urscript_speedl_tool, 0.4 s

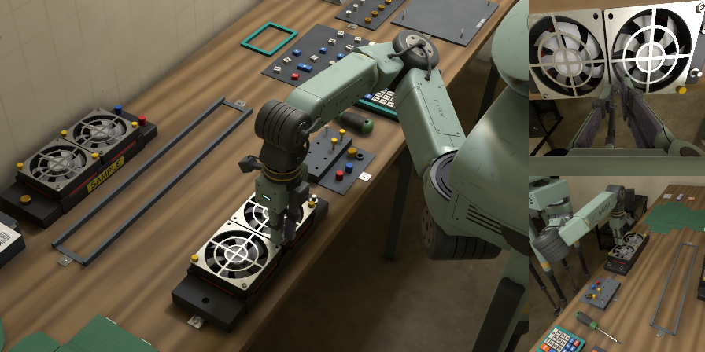R 33 943 862, 0 100 0, 60 0 80, 14. Base. Camera 1025, 0 68 73, 100 -1 0

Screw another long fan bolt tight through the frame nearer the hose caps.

speedl(in_tool([-0.005, -0.011, 0.000, 0.00, 0.00, -2.03]), a=5)
rq_move(226)
set_base([0.000, 0.000, 0.000])
